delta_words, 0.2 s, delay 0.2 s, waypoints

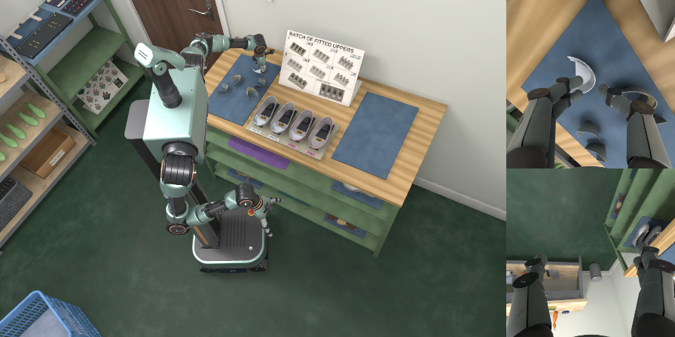R -124 1525 633, 37 93 -1, 27 -10 96, 126, tips 0 -75 146, 12 74 147, -12 74 147. L -185 1658 1596, -7 97 22, 29 23 -93, 21, tips 0 20 145, 12 -19 147, -12 -19 147. Base. Camera 1726, -12 86 49, 99 14 0

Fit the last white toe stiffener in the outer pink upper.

R right 0 L left 1 down 32 away 1 ccw 1 open 1t500500500i500500500m500500500 B500500500
